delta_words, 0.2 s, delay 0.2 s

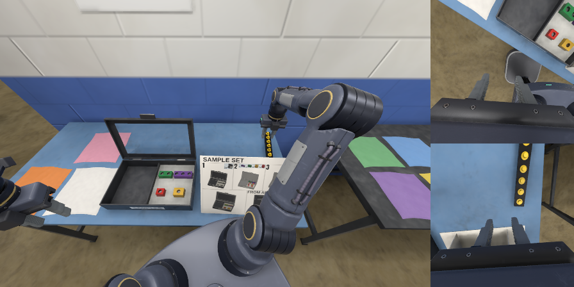R 270 533 519, -1 100 0, 100 1 -5, 35. L -434 416 104, 0 100 0, 91 0 42, 50. Base. Head -24 49. Camera 748, 0 75 66, 100 0 0

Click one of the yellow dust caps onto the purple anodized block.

R right 51 down 69 near 6 cw 5 L right 0 B500500500
